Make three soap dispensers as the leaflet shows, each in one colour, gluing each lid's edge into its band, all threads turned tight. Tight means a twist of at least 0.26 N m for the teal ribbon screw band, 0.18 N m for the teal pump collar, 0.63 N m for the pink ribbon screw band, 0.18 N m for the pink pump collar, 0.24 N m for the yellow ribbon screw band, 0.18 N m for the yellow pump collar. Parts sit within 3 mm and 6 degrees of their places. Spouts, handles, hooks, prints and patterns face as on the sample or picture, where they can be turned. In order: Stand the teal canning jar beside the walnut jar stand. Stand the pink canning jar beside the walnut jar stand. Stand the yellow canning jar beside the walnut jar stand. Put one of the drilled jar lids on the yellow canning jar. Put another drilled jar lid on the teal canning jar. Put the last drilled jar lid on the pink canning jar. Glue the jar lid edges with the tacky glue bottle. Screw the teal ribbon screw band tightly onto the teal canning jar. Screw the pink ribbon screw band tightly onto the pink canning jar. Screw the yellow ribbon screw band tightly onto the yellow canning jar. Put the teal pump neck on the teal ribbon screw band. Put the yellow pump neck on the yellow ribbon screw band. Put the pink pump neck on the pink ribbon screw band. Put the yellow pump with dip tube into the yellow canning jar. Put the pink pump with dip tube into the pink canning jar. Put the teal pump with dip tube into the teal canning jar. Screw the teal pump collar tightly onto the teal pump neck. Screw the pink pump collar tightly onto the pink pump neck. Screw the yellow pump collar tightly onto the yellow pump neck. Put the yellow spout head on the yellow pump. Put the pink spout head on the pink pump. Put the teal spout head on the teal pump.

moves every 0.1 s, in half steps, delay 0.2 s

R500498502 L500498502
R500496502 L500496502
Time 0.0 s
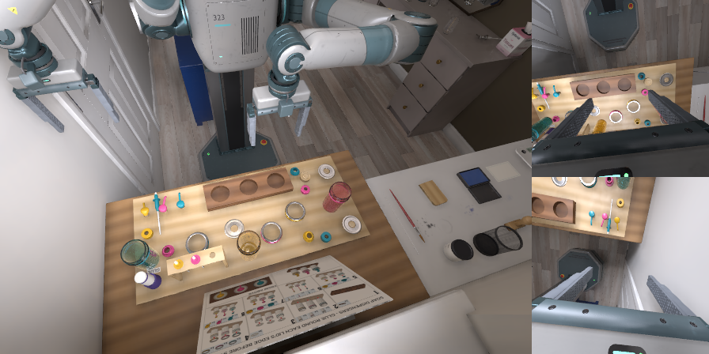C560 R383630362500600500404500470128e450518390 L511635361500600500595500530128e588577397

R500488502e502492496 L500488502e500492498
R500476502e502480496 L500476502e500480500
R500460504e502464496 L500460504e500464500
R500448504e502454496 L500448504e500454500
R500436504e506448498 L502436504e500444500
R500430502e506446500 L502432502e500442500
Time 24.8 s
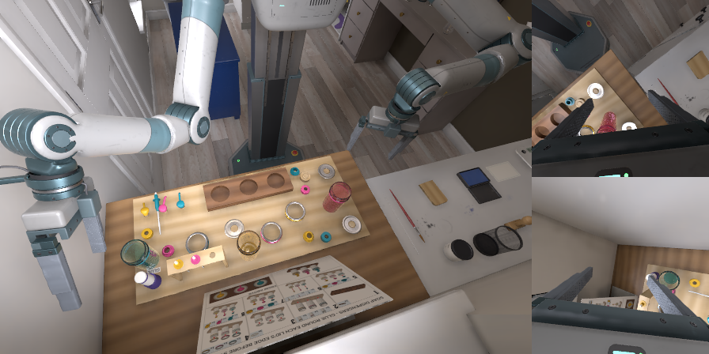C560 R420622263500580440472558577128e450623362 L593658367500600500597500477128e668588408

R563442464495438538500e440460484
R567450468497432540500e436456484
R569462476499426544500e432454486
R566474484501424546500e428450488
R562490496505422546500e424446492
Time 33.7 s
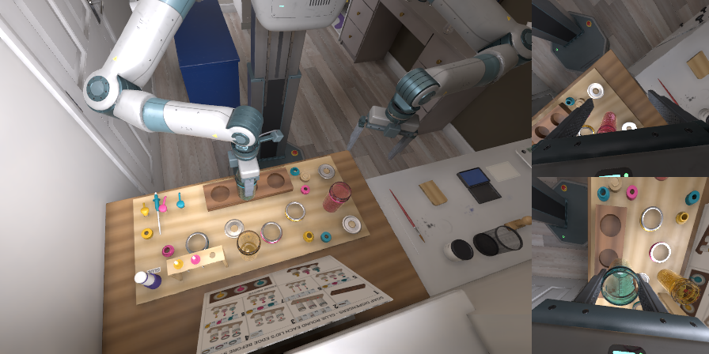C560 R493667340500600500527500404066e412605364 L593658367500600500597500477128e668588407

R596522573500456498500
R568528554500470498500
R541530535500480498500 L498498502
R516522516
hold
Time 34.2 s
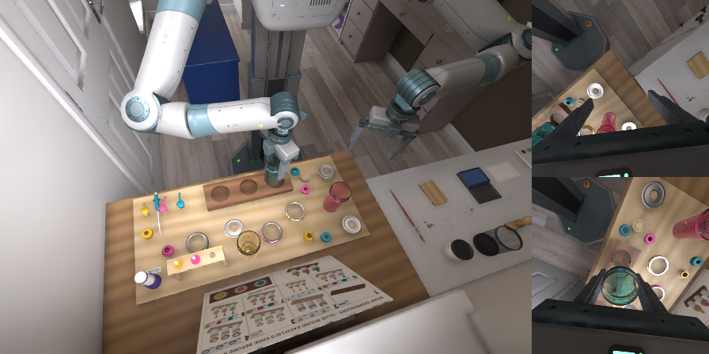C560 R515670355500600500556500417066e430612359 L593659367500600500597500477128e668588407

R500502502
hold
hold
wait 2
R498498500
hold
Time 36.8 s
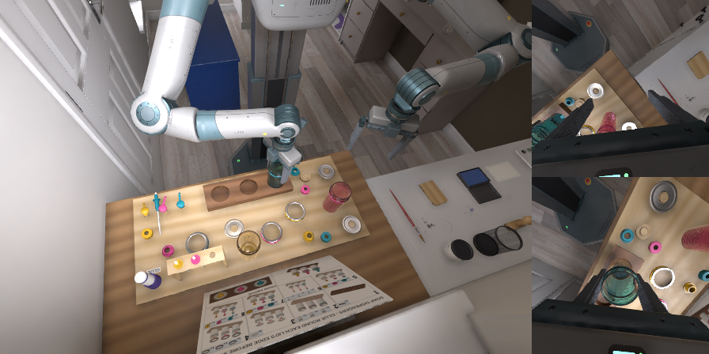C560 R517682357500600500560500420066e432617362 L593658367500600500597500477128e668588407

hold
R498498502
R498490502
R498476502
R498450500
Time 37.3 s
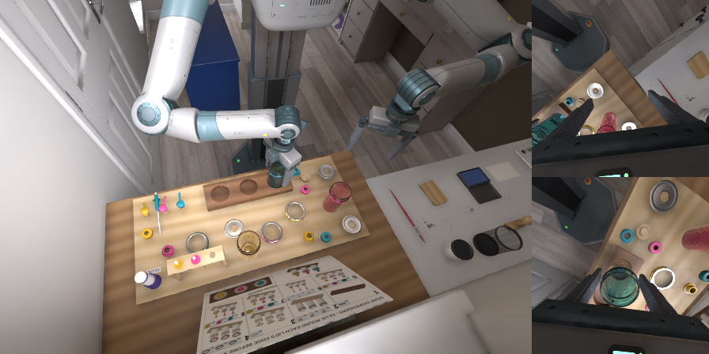C560 R517682357500600500560500420086e432617362 L593659367500600500597500477128e668588407

R500420500
R500406500
R500412502e507462466
R510432498e515456460
R526452491e531458457
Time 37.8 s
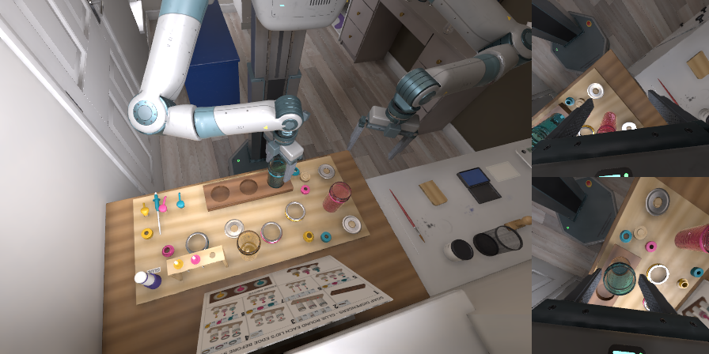C560 R517672357500600500560500420086e432614359 L593659367500600500597500477128e668588407

R555470478e561470458
R589484465
R617492455
R631496448
R636498444
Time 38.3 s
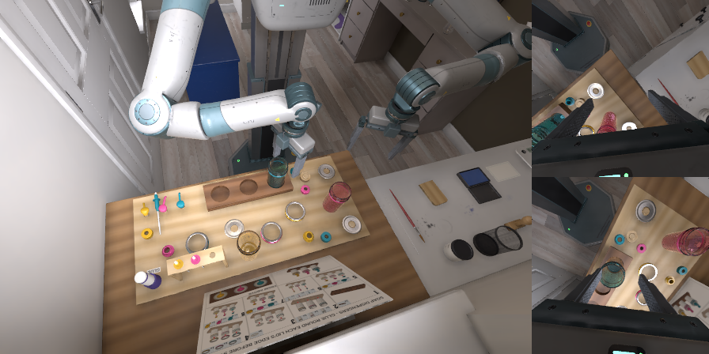C560 R524662354500600500560500420086e440607352 L593658367500600500597500477128e668588407

R638498444
R636498444
R631498446
R611498453
R585498466
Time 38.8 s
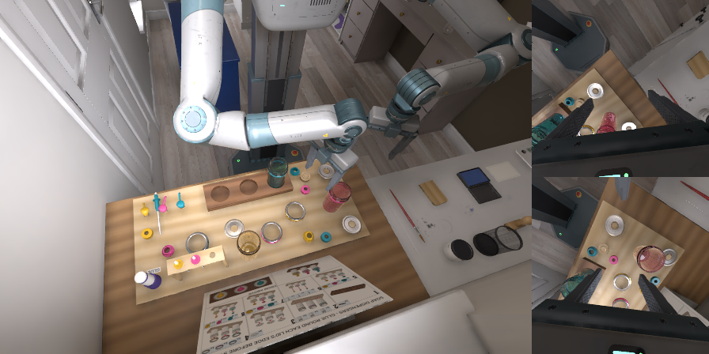C560 R551662343499600501560501420086e467605346 L593659367500600500597500477128e668588407

R553498478
R526498489
R508498496
hold
hold
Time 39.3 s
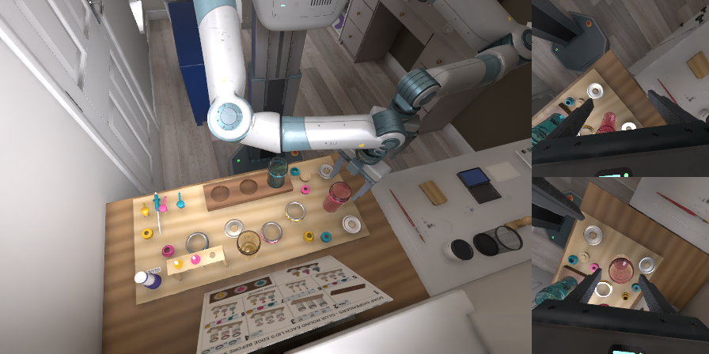C560 R568662336499600500560501420086e484602346 L593659367500600500597500477128e668588407

hold
R498512502
R498528502
R496558504
R496582504
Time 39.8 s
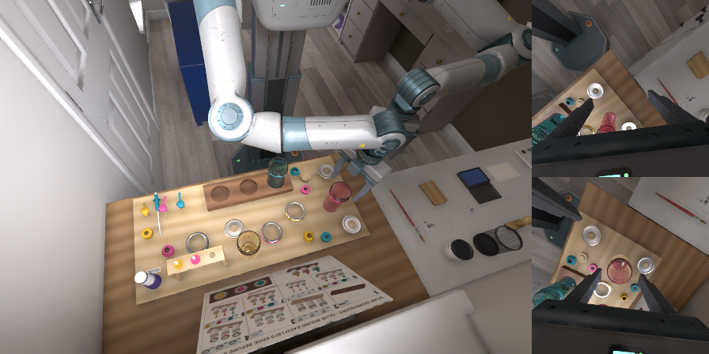C560 R568663336500600500560500420086e484602346 L593659367500600500597500477128e668588407

R496590504
R496586502
R498566502
R496546502
R496526502
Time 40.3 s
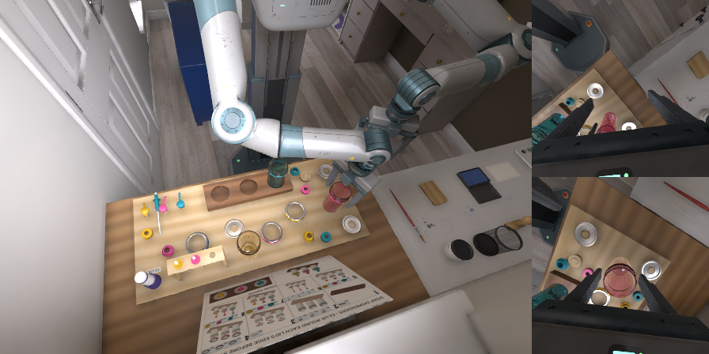C560 R568679336500600500560500420086e484608350 L593659367500600500597500477128e668588407

hold
hold
hold
hold
hold
hold
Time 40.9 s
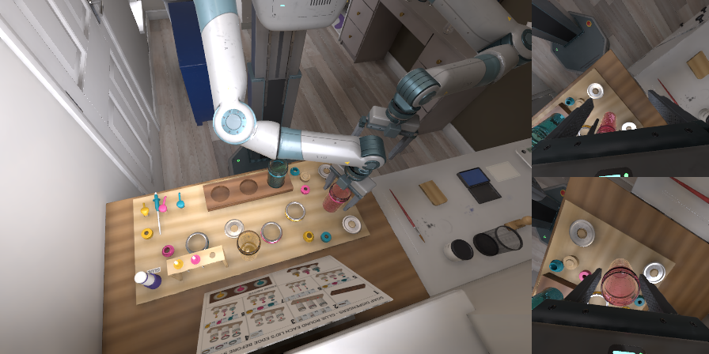C560 R568684336500600500560500420086e484610352 L593659367500600500597500477128e668588407

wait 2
R496496500500500500460
R496496500500500500460
R496498500500500500460
R498498502500500500490
R498498502500500500490
R498498502500500500490
R498490502
R498478502
R502458488
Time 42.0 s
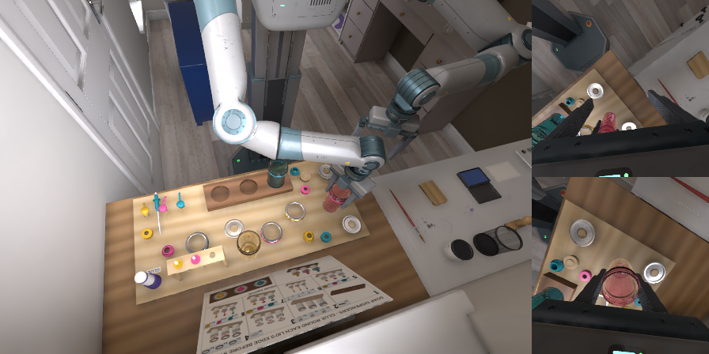C560 R568684336500600500560500420065e484610352 L593659367500600500597500477128e668588407

R507440468
R510434446
R506440430
R482456436
R447472459
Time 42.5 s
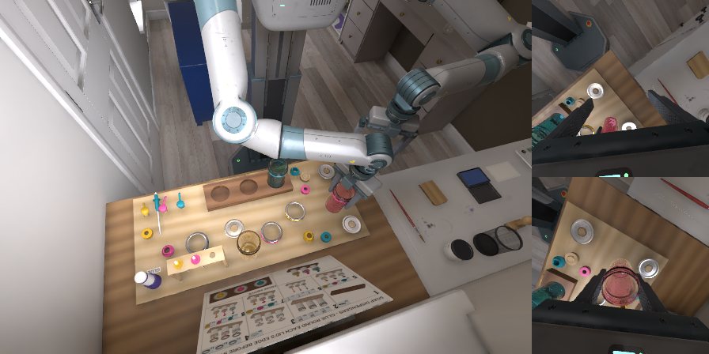C560 R569676332500600500560501420065e485606349 L593659367500600500597500477128e668588407

R408484487
R378490507
R361494522
R355496526
R355498528e358502510
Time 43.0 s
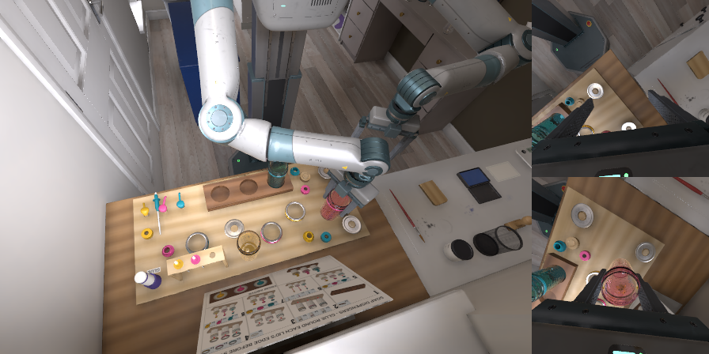C560 R558671324500600500560500420065e475603346 L593659367500600500597500477128e668588407

R355498528e358496516
R355498528e359492522
R353498530e361490530
R353498530e363486536
R353498530e363480542
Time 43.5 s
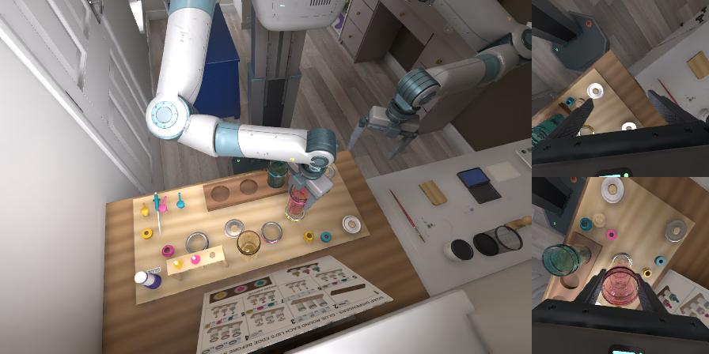C560 R530670329500600500560500420065e446604348 L593659367500600500597500477128e668588408

R361498538
R372498556
R396496573
R424498588
R454504581
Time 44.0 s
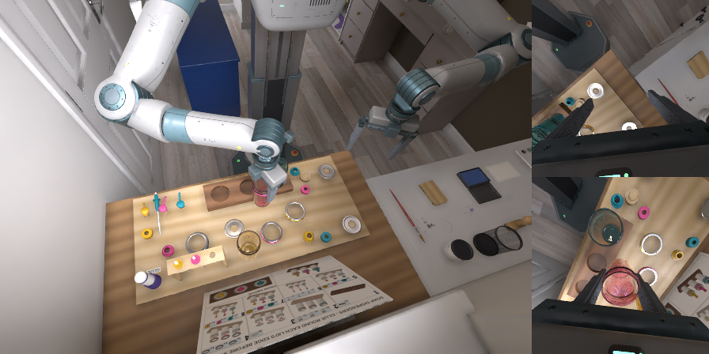C560 R501671336500600500560500420065e419601357 L593658367500600500597500477128e668588408

R478516561
R491518534
R496514516
hold
hold
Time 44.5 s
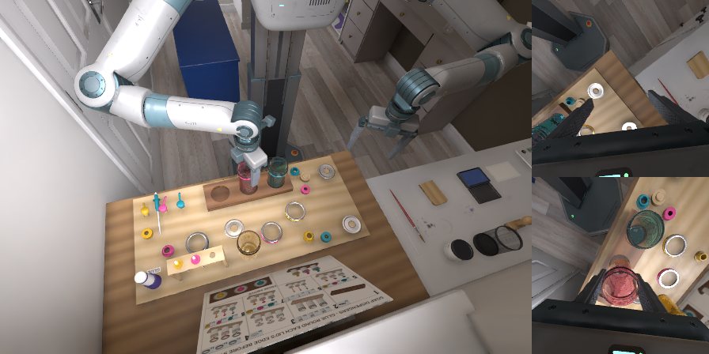C560 R491672349500600500560500420065e408601365 L593658367500600500597500477128e668588407

hold
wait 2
R502498502
hold
R504498502
hold
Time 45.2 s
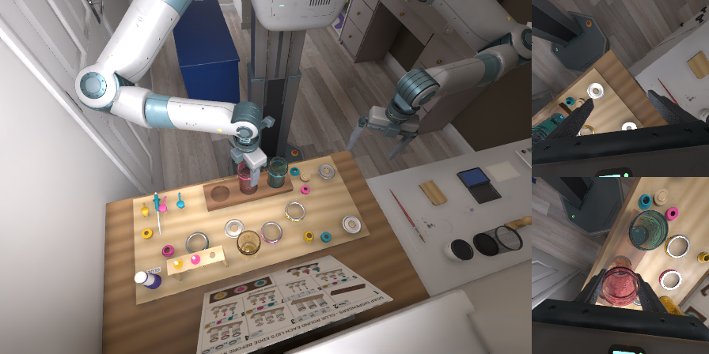C560 R491673350500600500560500420065e408601365 L593658367500600500597500477128e668588407

hold
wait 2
R500500502
R500506504
R500514504
R500522504
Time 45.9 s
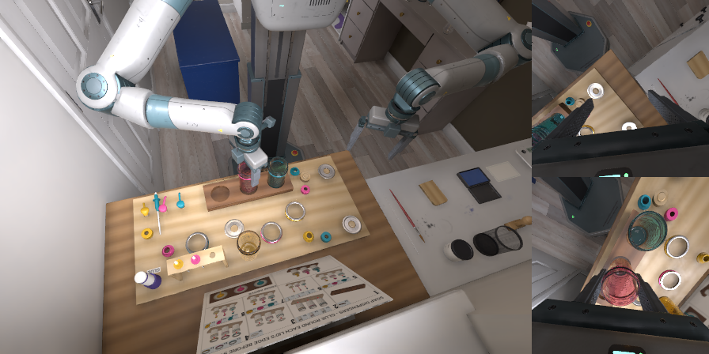C560 R492674350500600500560500420065e408602365 L593658367500600500597500477128e668588407

R500528502
R500532502
R500530502
R500526502
R500516502
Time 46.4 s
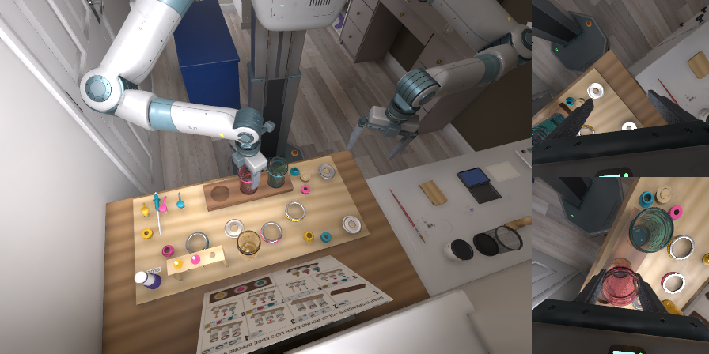C560 R492679350500600501560501420065e409604366 L593658367500600500597500477128e668588407

hold
hold
hold
R498504502500500500520
hold
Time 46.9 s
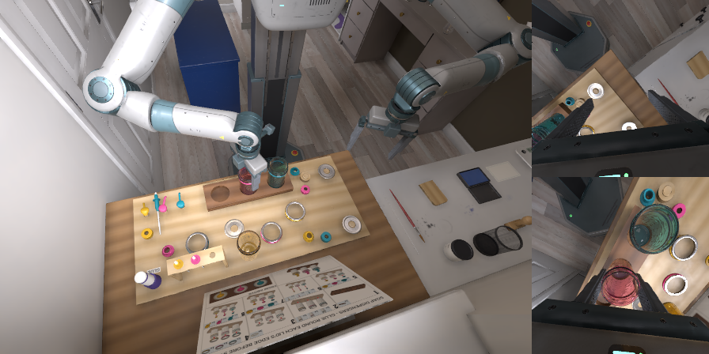C560 R492682350500600500560500420066e409605367 L593658367500600500597500477128e668588407

hold
hold
R500496502
R500484502
R500468502
R500440502
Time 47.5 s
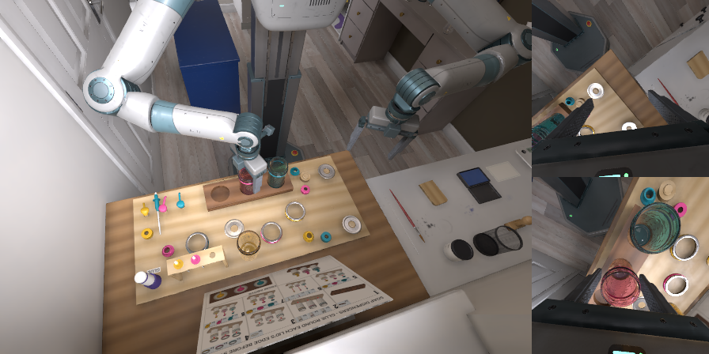C560 R492682350500600500560500420086e409605367 L593659367500600500597500477128e668588407

R500418502500502500500
R500410502500508500500
R500418500500514500500
R500438492500524500500
R501454476500534500500
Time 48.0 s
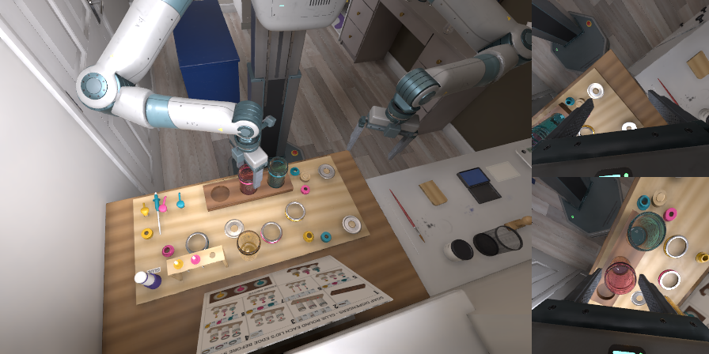C560 R492671350500600500559500419086e408601364 L593658367500600500597500477128e668588407

R502472446500550500500
R504486414500564500500
R505494388500576500500
R504498372500584500500
R504498364500588500500
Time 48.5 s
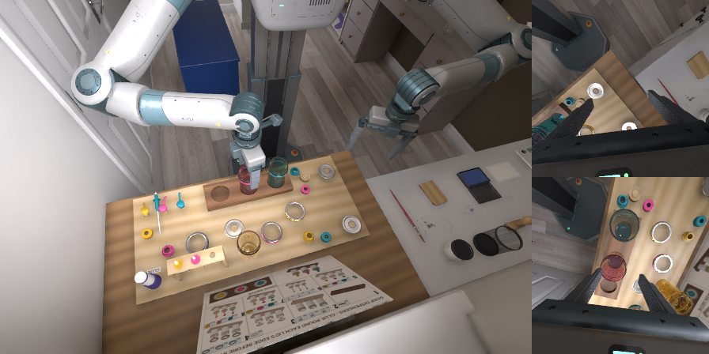C560 R492662343500600500536500407086e409598362 L593658367500600500597500477128e668588407

R504498362498590500500
R504498362498592500500
R506498364498590500500
R506498374498584500500
R505498388498574502500
